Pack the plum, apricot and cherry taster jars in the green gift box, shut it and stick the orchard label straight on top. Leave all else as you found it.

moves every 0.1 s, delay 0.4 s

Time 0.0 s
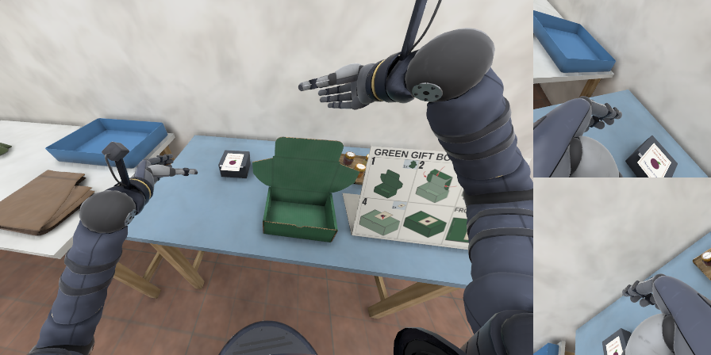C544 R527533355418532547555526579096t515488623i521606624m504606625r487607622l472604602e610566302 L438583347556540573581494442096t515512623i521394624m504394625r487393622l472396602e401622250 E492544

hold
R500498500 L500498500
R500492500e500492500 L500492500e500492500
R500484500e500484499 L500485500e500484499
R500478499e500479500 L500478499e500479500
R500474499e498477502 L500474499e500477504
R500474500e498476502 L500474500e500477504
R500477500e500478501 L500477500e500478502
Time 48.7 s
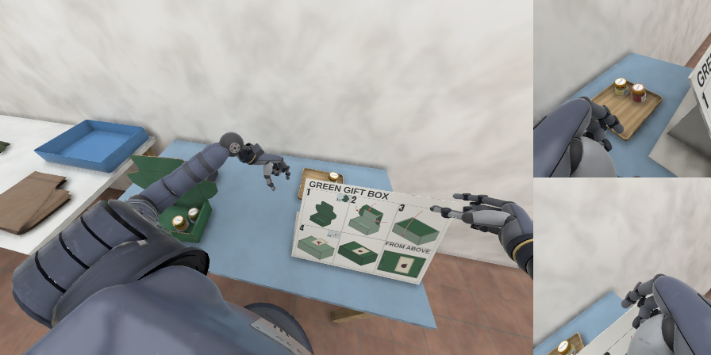C548 R607588307465556575591499542045t515506625i515588626m506544574r490540566l479539559e608611197 L515623355535586464426501433038t515490624i515417625m506457574r490460566l479461559e416607315 E535548

L548516521504503502500
L548516520504503503500
L548515519504503503500
L547515518504503503500
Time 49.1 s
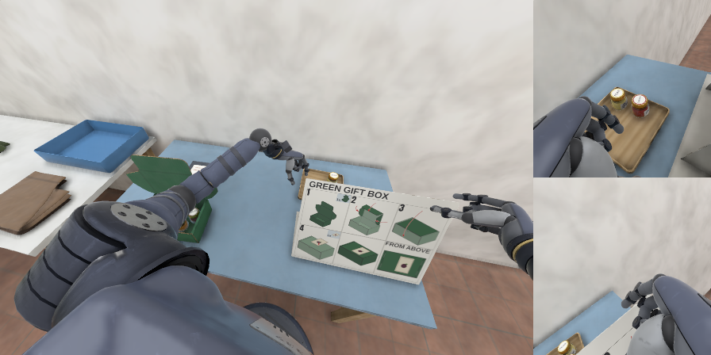C548 R607588307465556575591499542045t515506625i515588626m506544574r490540566l479539559e608611197 L535630366529588464422501438038t515490624i515417625m506457574r490460566l479461559e439609324 E535548

L546515517504503503500
L539512513504502503500
L528508508503501502500
L515505504502501501500
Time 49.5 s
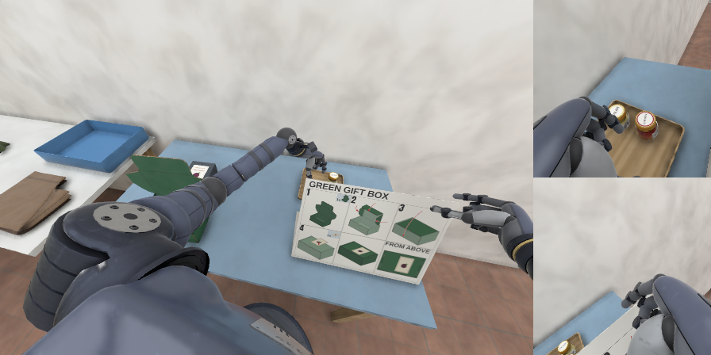C548 R607588307465556575591499542045t515506625i515588626m506544574r490540566l479539559e608611196 L555636375524591467418500442038t515490624i515417625m506457574r490460566l479461559e462606330 E535548

L506503501
L501501500501500500500
hold
hold
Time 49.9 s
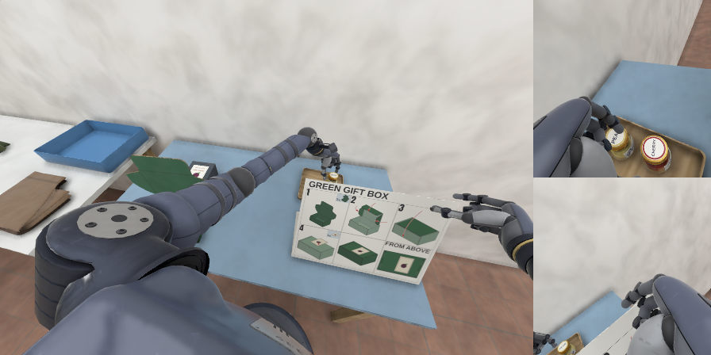C548 R607588307465556575591500542045t515506625i515588626m506544574r490540566l479539559e607611196 L571641382519594470417499445038t515490624i515417625m506457574r490460566l479461559e481598331 E535548

L503505495
L506511491
L509518487
L510522485500500499500
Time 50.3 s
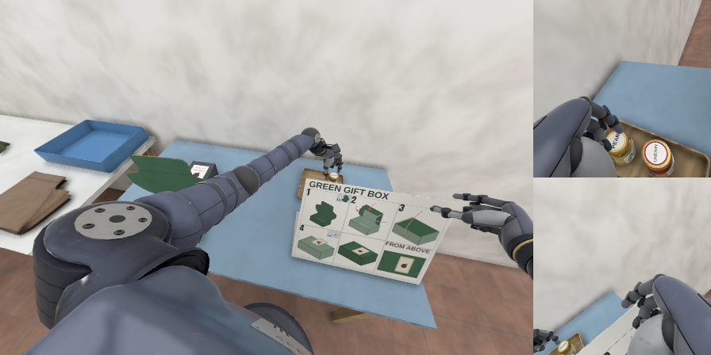C548 R607588307465556575591499542045t515506625i515588626m506544574r490540566l479539559e608611196 L572642382518594471416499445038t515490624i515417625m506457574r490460566l479461559e484597331 E535548

L508523487
L505520491
L502514496
L501509498
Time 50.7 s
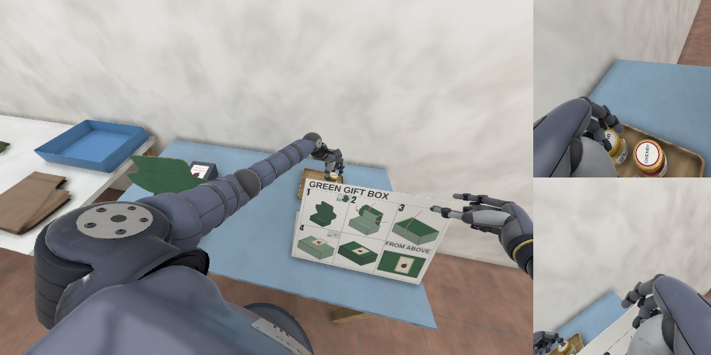C548 R607588307465556575591499542045t515506625i515588626m506544574r490540566l479539559e608611196 L574645380518594471416499445038t515490624i515417625m506457574r490460566l479461559e485599329 E535548

L501504499
L500501500
hold
hold
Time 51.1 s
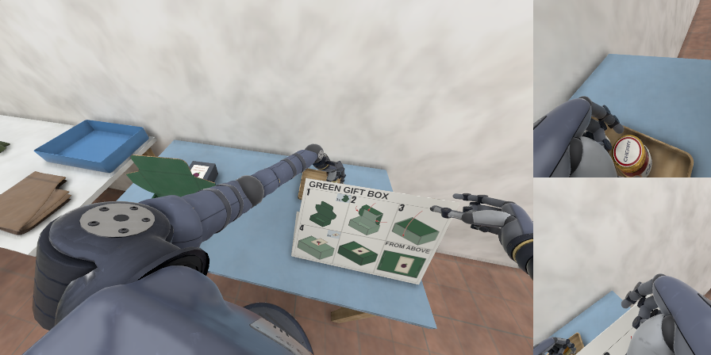C548 R607588307465556575591499542045t515506625i515588626m506544574r490540566l479539559e608611196 L577655375519594471416500445038t515490624i515417625m506457574r490460566l479461559e486602326 E535548

hold
L500500500t500496500i500504500
Lt500488500i500512500
Li500512500
Lt500490500i500507500
Lt500500499
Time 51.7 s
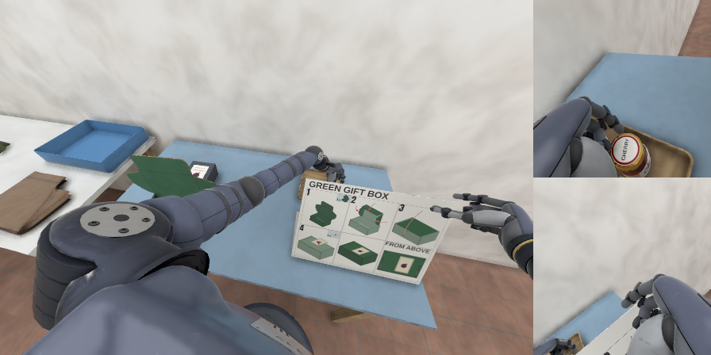C548 R607588307465556575591499542045t515506625i515588626m506544574r490540566l479539559e608611196 L577656375519594471416500445038t515490624i515417625m506457574r490460566l479461559e487602326 E535548

Lt501494498i501510498m500500498r500500498l500499499
Lt502487497i502516496m500500497r500500497l500500497
Lt502484497i502516496m500500497l501500497
Lt501482497i502517496m500500497r500500497l501499497
Lm500500497r500500497l501499498
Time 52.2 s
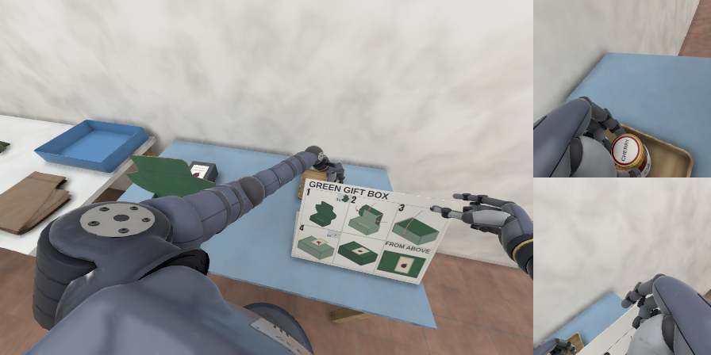C548 R607588307465556575591499542045t515506625i515588626m506544574r490540566l479539559e608611197 L577656375519594471416500445025t515481625i515426626m506457574r490460566l479461559e487602326 E535548

Lm500500497r500500497l500500498
Lm500500497r500500497l500500498
hold
L500499500m500500497r500499497l500499498
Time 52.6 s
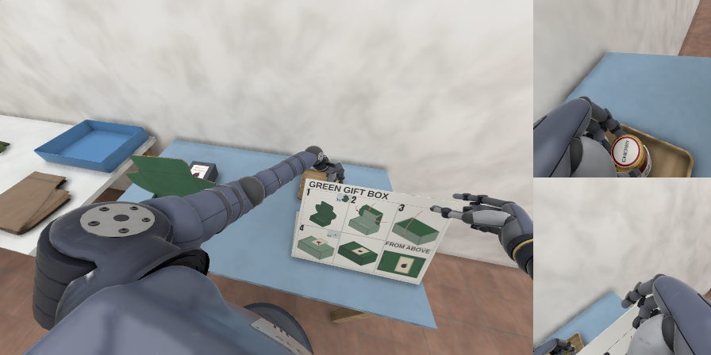C548 R607588307465556575591499542045t515506625i515588626m506544574r490540566l479539559e608611196 L577656375519594471416500445024t515481624i515428625m506457570r490460563l479461556e487602326 E535548

L500495500
L499488500
L498477499m500499498r499499499l500499499
L496467498
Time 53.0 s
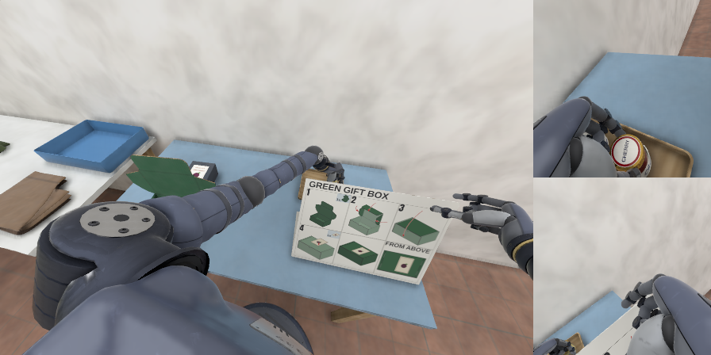C548 R607588307465556575591499542045t515506625i515588626m506544574r490540566l479539559e608611196 L577656375519594471416500445024t515481624i515428625m506456566r491460559l479460553e487602326 E535548

L493459497500501500500
L490456495r500498499
L488455494499501500500
L487456493499502500500
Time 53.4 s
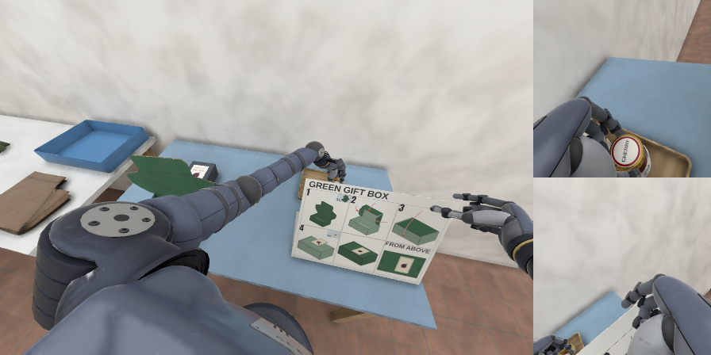C548 R607588307465556575591499542045t515506625i515588626m506544574r490540566l479539559e608611196 L577649374519594471416500445024t515481624i515428625m506456563r490459557l479459551e485602326 E535548

L488457493
L488458492
L487457491500501501500e489488511
L486457490
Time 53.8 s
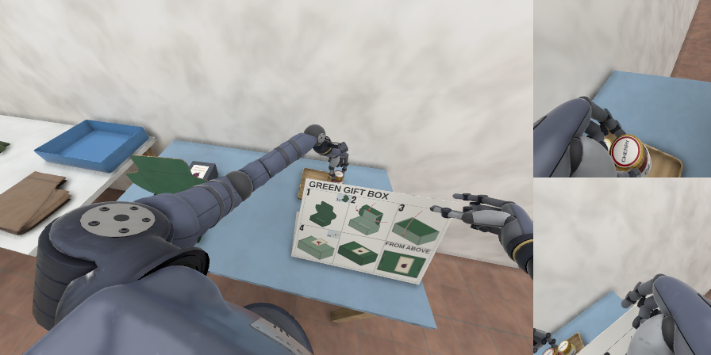C548 R607588307465556575591499542045t515506625i515588626m506544574r490540566l479539559e608611196 L572630372519594471416500446024t515481624i515428625m506455563r490457556l478459551e478601330 E535548

L485458490
L485458489499501500500
L485458489
L484459488
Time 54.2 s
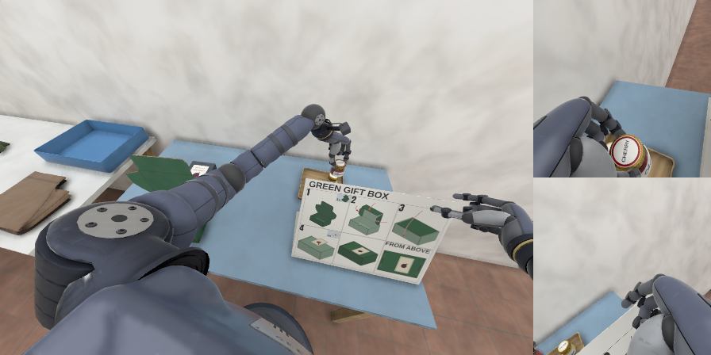C548 R607588307465556575591499542045t515506625i515588626m506544574r490540566l479539559e608611196 L567612369518594471415500447024t515481624i515428625m506455563r490457556l478459551e473597334 E535548

L484461488
L486465489
L490474491
L494484494500500500500
